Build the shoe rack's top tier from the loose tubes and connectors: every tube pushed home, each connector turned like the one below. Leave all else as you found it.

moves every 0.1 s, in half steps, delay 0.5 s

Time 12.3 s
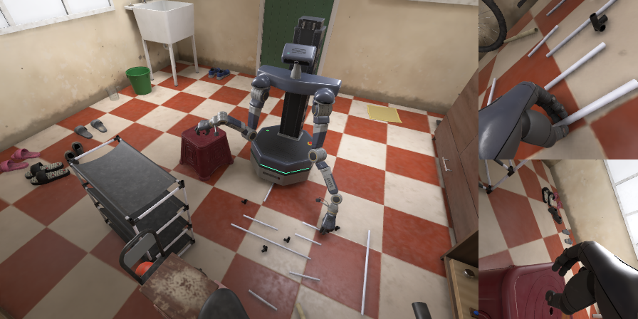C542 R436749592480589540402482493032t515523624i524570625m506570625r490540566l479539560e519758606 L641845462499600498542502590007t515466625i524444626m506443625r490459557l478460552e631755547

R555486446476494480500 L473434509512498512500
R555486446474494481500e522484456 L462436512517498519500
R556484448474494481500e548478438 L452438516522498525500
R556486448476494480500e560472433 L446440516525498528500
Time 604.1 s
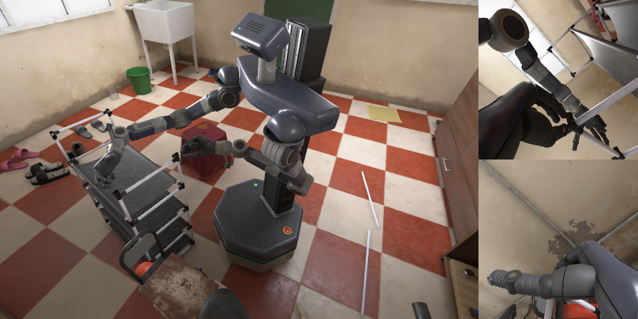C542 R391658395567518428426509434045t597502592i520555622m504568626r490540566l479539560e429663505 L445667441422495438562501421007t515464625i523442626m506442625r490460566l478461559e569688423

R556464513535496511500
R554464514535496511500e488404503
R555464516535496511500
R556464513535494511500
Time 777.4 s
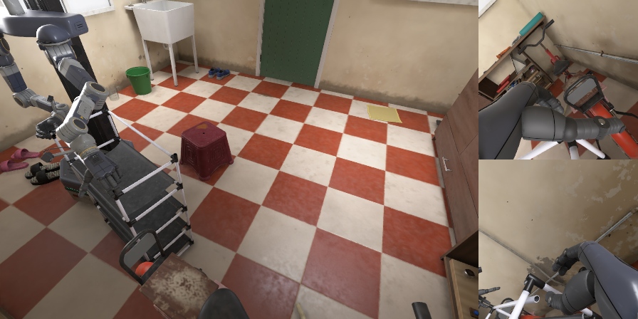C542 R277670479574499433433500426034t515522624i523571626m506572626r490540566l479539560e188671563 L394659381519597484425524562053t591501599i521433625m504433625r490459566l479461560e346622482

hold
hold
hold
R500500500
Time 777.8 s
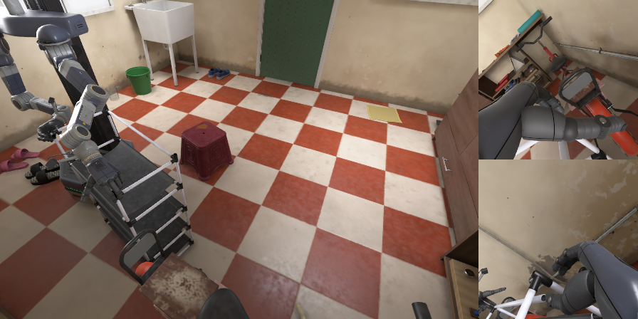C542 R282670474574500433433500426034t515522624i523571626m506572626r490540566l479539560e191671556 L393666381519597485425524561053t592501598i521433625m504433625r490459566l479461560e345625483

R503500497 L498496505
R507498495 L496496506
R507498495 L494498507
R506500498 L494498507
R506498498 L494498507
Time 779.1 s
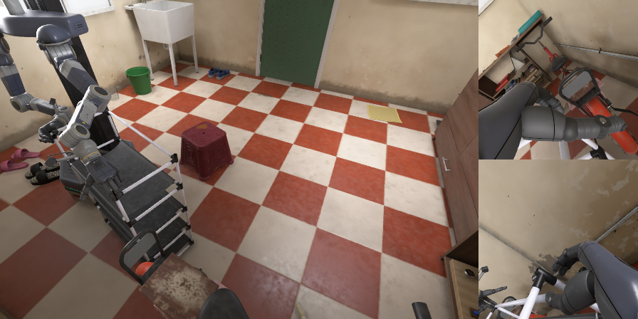C542 R285670472575500433433501425034t515522624i523571626m506572626r490540566l479539560e194671552 L392666383519597484425525561054t592501598i521433625m504430626r490459566l479461560e346626485

Lm500513496
Li500502499m500513496
L495500504500498500500i500500499
R503498497 Li500499499m500512496
R504496494 L492500506i500497499
R503496492t500499501 L491500508i499497499
R504496489 L491502508
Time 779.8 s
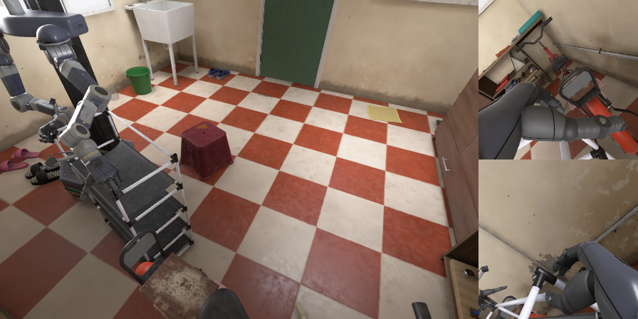C542 R285670472575500434434501425033t515523624i523571626m506572626r490540566l479539560e193671552 L392665383519597484425525562053t592501598i521433626m504432625r490459566l479461560e346626485

R503496488t499498501 L491502508i499500500m501514494
R505496487 L489502509i500503501e505500507
R506496489 L489502509i500507501m501515494
R506494489t500497501 L489502509i501507501m501515494
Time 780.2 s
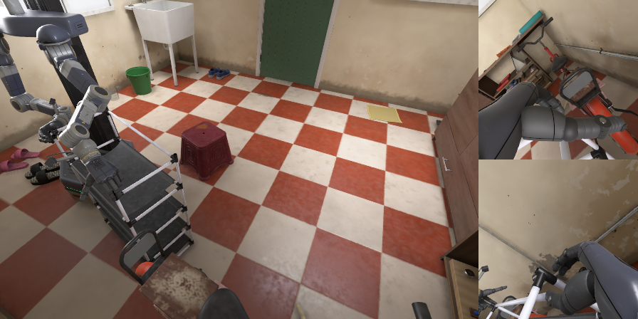C542 R285670472575500434434501425033t515523624i523571626m506572626r490540566l479539560e194671551 L392665383520597484425525561053t592501598i521433625m504432626r490459566l479461560e346627485

R506494489 L489502509i501510499
R508494488t501496501 L487504510i500513497
R508496488t501496500 L487504510i499512497
R507496491 Li498512497
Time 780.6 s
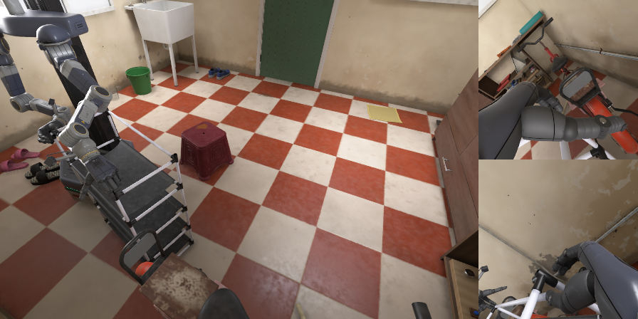C542 R285669470575500434434501425032t515524624i523571626m506572626r490540566l479539560e194670551 L391665384520597484425525561056t592501598i520429625m503429627r490459566l479461560e347627486

Rt501496500 Lm501518494
Rt501496501
Rt501496501
R508496494 L492504506
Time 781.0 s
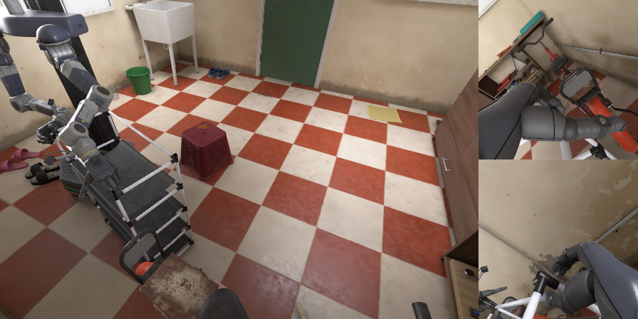C542 R285669469575500434434501425032t514524625i523571626m506572626r490540566l479539560e194670550 L390665385520597484425526561058t592501598i522429627m504427627r490459566l479461560e347628487

R506496498 L494502502
R503496501t500496502 L496502500
R501498502 L497502499
R500498504 L501502497i499508498m501514495
R498498505 L503500497
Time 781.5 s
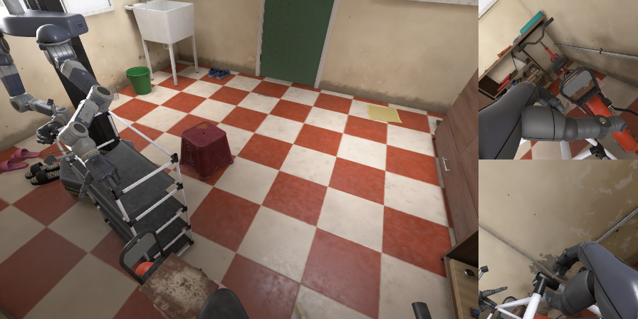C542 R285669469575500434434501425034t515523624i523571626m506572626r490540566l479539560e194670550 L390665385520597484425526561058t592501598i522429627m504425627r490459566l479461560e347628488

R499500507t501501500 L503496497i499503499
R497504508 L505488496i499500500m500506498
R499510509498500501500t500502500 L503478497m500503499
R499514509498498501500t500502499 L502468499i500503499m500504498
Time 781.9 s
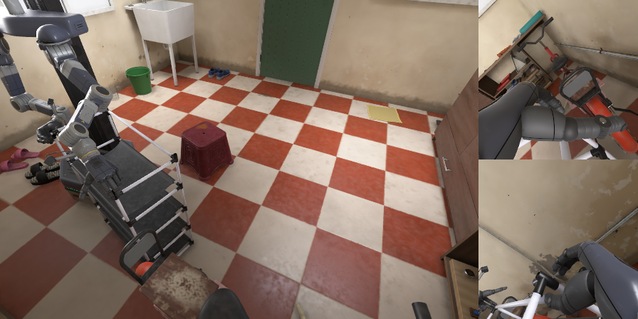C542 R284669470575500434434501425037t515519625i523571626m506572626r490540566l479539560e194670551 L391665384520597484425525561052t592501598i522435626m504432626r490459566l479461560e347627487

R501516508498496501500t500502499 L500460500
R503518503496494502500 L495454504
R507516497497494503500 L489448511i500501500
R511510491 L482444519
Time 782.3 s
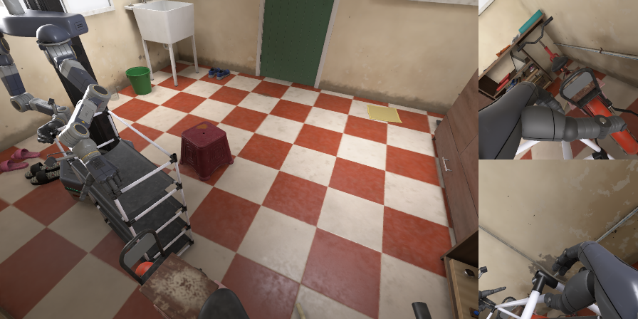C542 R284670471575500434434500425036t516520625i523571626m506572626r490540566l479539560e193671552 L392664383519597485425525561046t592500598i520439625m505441622r490459566l479461560e346625485

R511502491 L480452519
L488476514
R500500500 L498492505
hold
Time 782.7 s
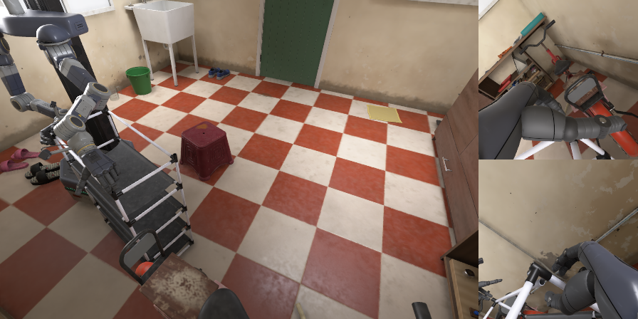C542 R285674472577500436436498423034t516522624i523571626m506572626r490540566l479539560e193671553 L392656383519597484425525561043t592500597i521442624m505444621r490459566l479461560e347623484

hold
hold
R501498502 L481492517507514501500t489503508i503488501m501486504e513498516
L464488533515528500500t458503523
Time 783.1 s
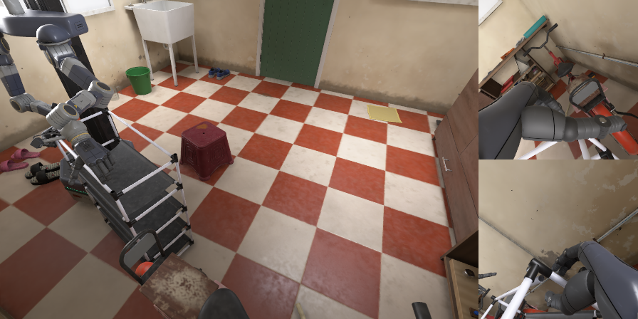C542 R287674470578500437437498422034t516522624i523571626m506572626r490540566l479539560e194670550 L389648385519597484425525561043t592500597i521442624m505444621r490459566l479461560e350622487

R503500501 L456486540518534501500t427494526i503490501m501488504
L455488541518534501500t436490518
R500498500 L451490543518532501500t461488505
R499498498 L445494545519532503500t487490500
R501498497 L441496545519534503500t497489499
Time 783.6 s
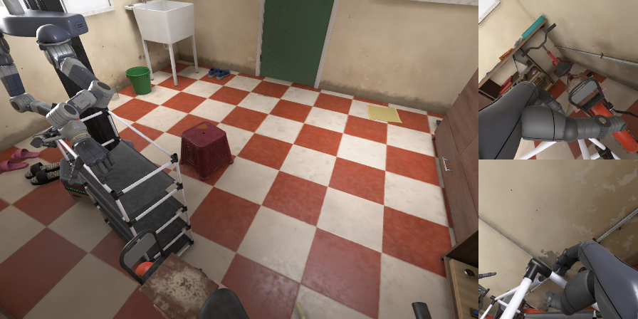C542 R287675470578500437437498423034t516522624i523571626m506572626r490540566l479539560e194670550 L388648386518597486427523564045t590501599i521440624m505442621r490459566l479461560e351622488

L440498547518534501500t499487500e511502521
L436500549518532501500t500491500e510500519
R500498500502500499500 L434500550519532503500t501491499i499505499m500504498r500500499l500500499
R502500499 L434500548520532502500t500497500i500500501m501500500r500501500
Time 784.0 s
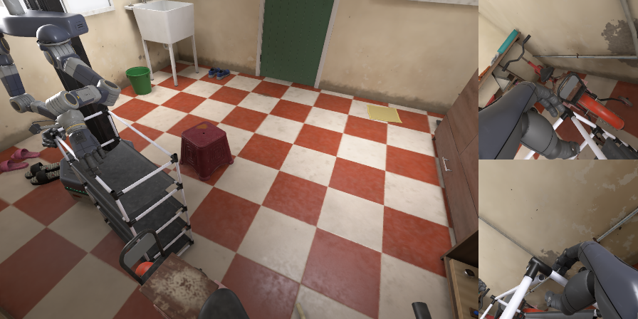C542 R288675470578500437437498422034t516522624i523571626m506572626r490540566l479539560e195670549 L378646395516599495446513583049t518494625i524430625m506430625r490459566l479461560e354624495

L434500548520532502500t500494499i500502499m500502499
R502500499 L434502550519532503500t501486498i500505499m500505499r500500498l500500498
L434502550519534503500t500499500i500498500m500498500r500500501l500500501e505498507
R501498502500498500500 L434500550518534501500m500497501
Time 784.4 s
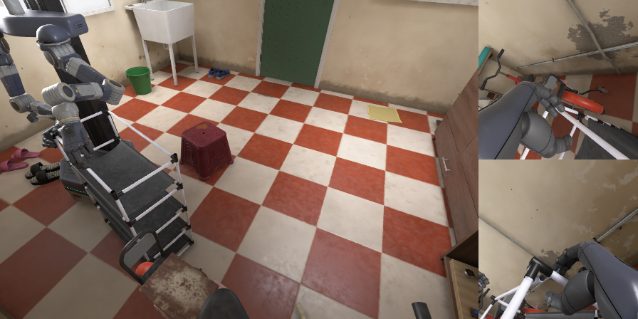C542 R288675469578500437437498422034t516522624i523571626m506572626r490540566l479539560e195670549 L364646406515599504468501595036t515481624i524430625m506430625r490459566l479461560e357625500

R501498502 L432498549518532501500i500495501l500500501
R500498500 L432500549519532503500
R502500499 L434502548520532502500
R502500499 L434502548520532500500e497494488
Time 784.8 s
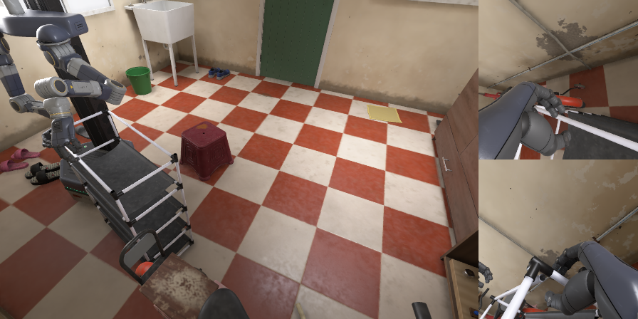C542 R288675469578500437437499422034t516522624i523571626m506572626r490540566l479539560e195670548 L350646416516598515492486599026t515474624i524433625m506433624r490460565l479461559e357627502

L432500549518532501500e505480491
R502498499 L432500549518532501500e511466491
L434502550519532503500e514458492
L435504547519532503500e512454488
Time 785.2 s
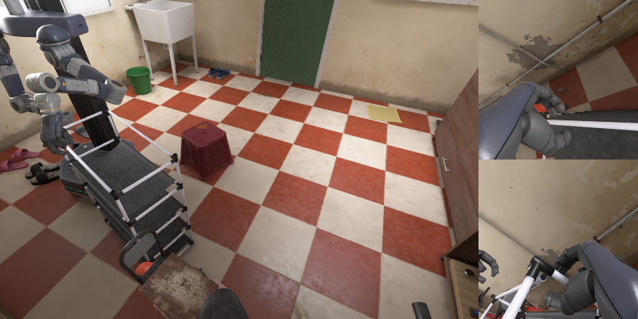C542 R289675469578500437437499422034t516522624i523571626m506572626r490540566l479539560e195670548 L335646427520595523517473595031t515476624i524430625m506430625r490460566l479461560e357627502

R501500502 L439508546516530502500e510450487
R502500499 L446514542512520502500e505468491
R502498499 L456522539e499496498
R502498499 L459528537e496514502
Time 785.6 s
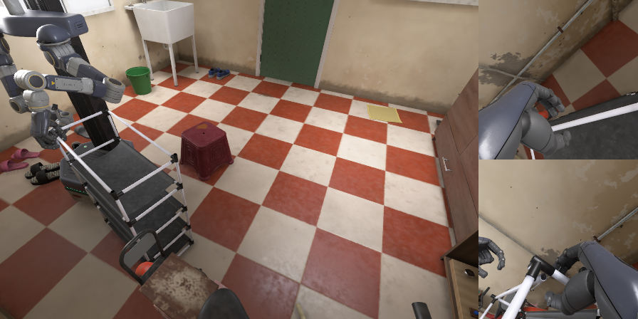C542 R289675468578500438438499422034t516522624i523571626m506572626r490540566l479539560e196670547 L321647437526591531540461583031t515476624i523430625m506430625r490460566l479461559e358623500

L463532535
R501500502502500499500 L466532532500500500500
R501500502 L467530529
R500498500 L478518520
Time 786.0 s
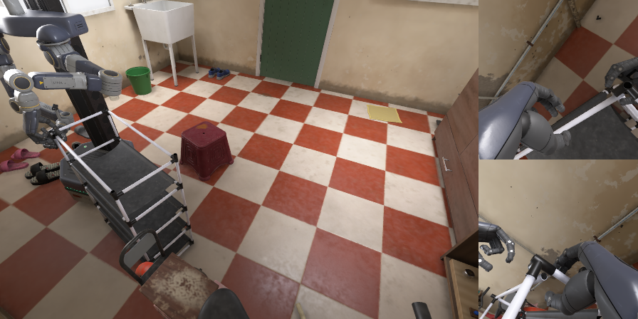C542 R290675468578500437438499422034t516522624i523571626m506572626r490540566l479539560e196670547 L308649447532588535556452568031t515476624i523430625m506430625r490460566l479461559e360613497

hold
hold
hold
L502510506t500498500i500501500m500501500
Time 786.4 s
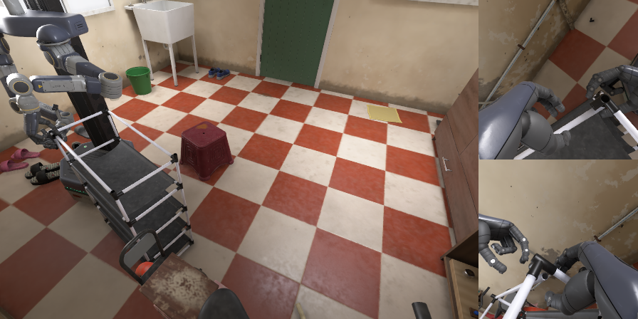C542 R290675468578501438438499422034t516522624i523571626m506572626r490540566l479539560e197670546 L300656455532588536557452567031t515476624i523430625m506430625r490460566l479461559e359617498

L507522510t501487497i499506498m500506498r500499498l500500499
L507526512t500497500i500502500m500502500r500500499l500501500
L509524511t501487497i500507499m500506498r500500498l500500499
L507524512t499504502i501500501m500500501r500500501l501500501
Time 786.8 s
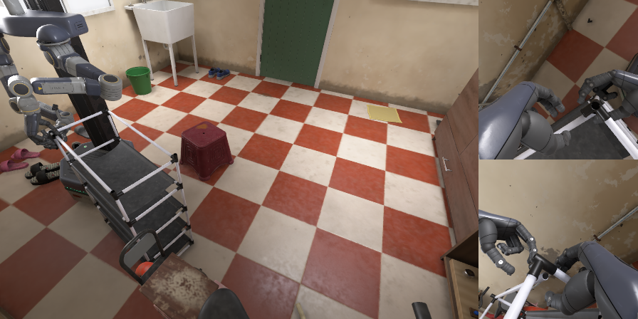C542 R290675467578501438438499422034t516522624i523571626m506572626r490540566l479539560e197670546 L297659457532588536557452567031t515476624i523430625m506430625r490460566l479461559e358619498

L507522510t500496500i500502500m500503500r499500500l501500500
L503512507t499507502i500498501m500498502r500500501l500500501
Lm500499501
hold
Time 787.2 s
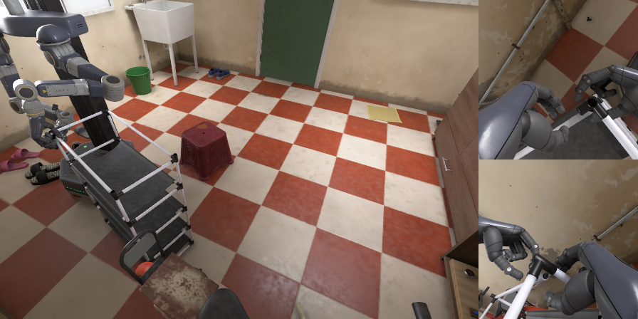C542 R290675467578501438438499422034t516522624i523571626m506572626r490540566l479539560e197670546 L299663459532588536557452567021t516469623i523433625m506433624r490460565l478461559e359622501

hold
R497498499t499505500i500494500m500494500 L498498501t500495500i500506500m500506500
R497498497 L497498499
Ri500494500m500494500 Li500506500m500506500
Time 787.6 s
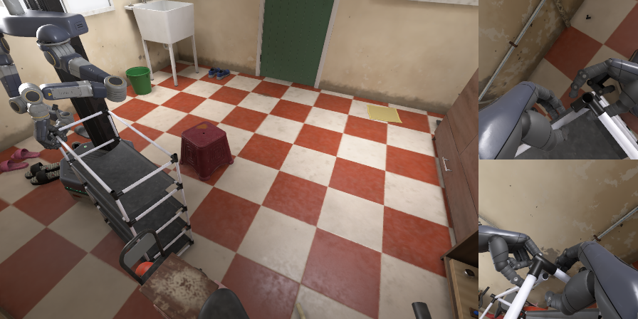C542 R290675467578501438438499422034t516522624i523571626m506572626r490540566l479539560e197670546 L300667460532588536557452567018t515468624i523435625m506435625r490460565l479461559e359624505

Rt500504500i500493499m500494499 Lt500495500i500506500m500506500
Rt500504500i500494500m500494500 Lt500496500i500505500
Rt500504500i500494500m500494500 Lt500496500
Rt500504500i500495500m500495500 Lt501487495i499506497m500506496r500500499l501500499
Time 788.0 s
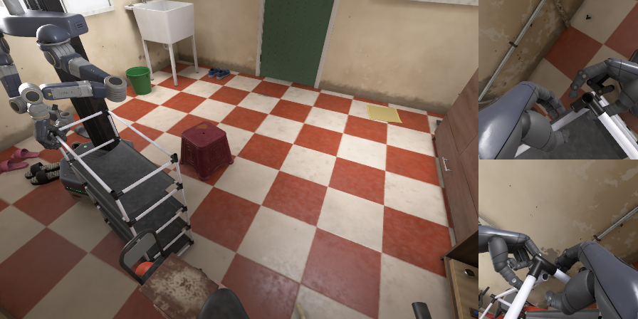C542 R290675467578501438438499422030t515524624i523568626m506569626r490540566l479539560e197670546 L300667460532588536557452567019t515471624i524436626m506436626r490460566l478461560e359624505

Rt500504500i500494500m500494500 Lt503476490i498512495m499511494r500500497l501500497
Rt500505500i500494500m500494500 Lt503476490m499511494
Rt500505500i500494500m500494500 Lm499511495r500500497
Rt500505500m500495500 Li497512495r500500497l501500497
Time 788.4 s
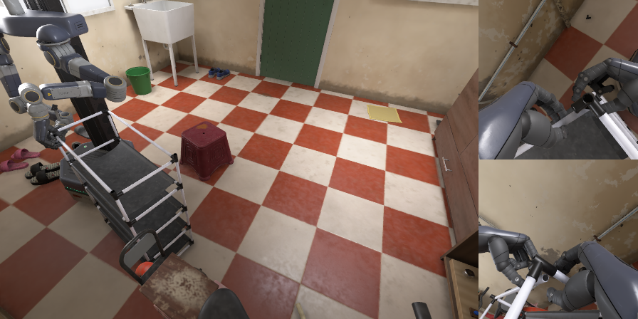C542 R290675467578501438438499422017t515529624i524560626m506561626r490540566l479539560e197670546 L300667460532588536557452567010t515467625i524442626m506442626r490460566l478461560e359624504

Rt500505500 Lt502478492
Rt500505500 Lt502479492i497512496r500500497
Rt500505500 Lt502480492i498511496r500500497l500500498
Rt500506498i499496499m500497498 Lt502481493i498510496m499510495l500500498
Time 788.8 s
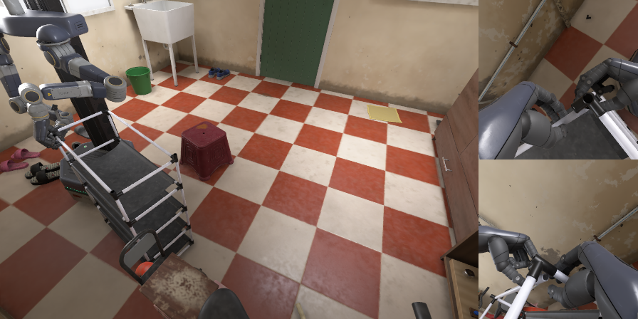C542 R290675467578501438438499422007t515533624i524555626m506555626r490540566l479539560e197670546 L300667460532588536557452567007t515465624i524443625m506443625r490460563l479461557e359624504

Rt502519492i497489495m499489494r500501498l500500498 L499496498500498500500t502482493r500499498
R497500503t504531483i495481491m498483490r500500497 L499494494t502483494i498509497m500509496r499499498l500499498
R495500504t505535480i494480490m497482489l501500497 L499492492i499509497
R493500505r500500497 L499492492501498502500t502482494m500509496r499499499e501490493
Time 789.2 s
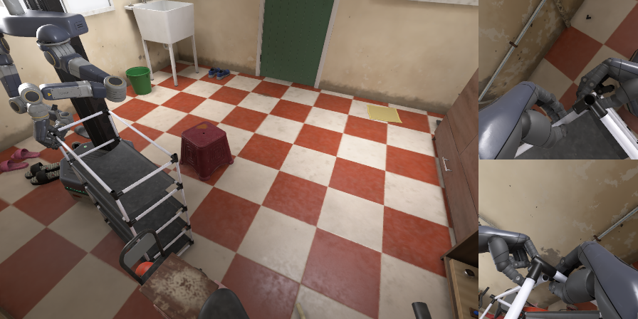C542 R290675467578501438438499422000t515539625i524551626m506551626r490540566l479539560e197670546 L300667460532588536557452567007t515465624i523443625m506443625r491460560l479461555e359624504

Rt504532481r500500497l501501497 L499494492l500499499
R495498504 L499494492500498500500
R495498504t504530483i493480490r500500497l500500498 L501494491500498500500t501484494m499508496r500498499
R493498505m499490493l500500498 L501494491i498508497l500499500
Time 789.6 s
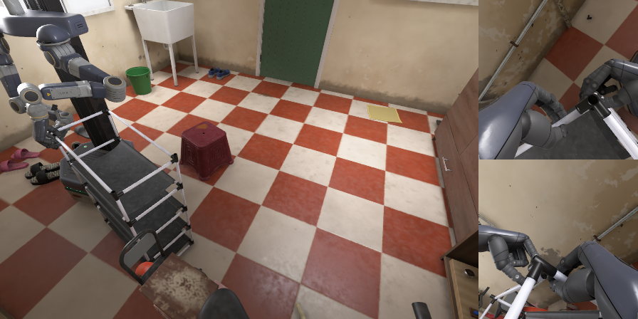C542 R290675467578501438438499422000t516543623i523549625m507547624r490540564l479539558e197670546 L300666459532588536556452567007t515465624i523443626m506443625r490459557l479460552e359624504

Rr500501497l500500498 L501494491500498500500t501485495
R494498507t503530483l500501498 L501492493
Rl500501498 L501492493500498500500t501484494
R493498505r499501498 L501494493
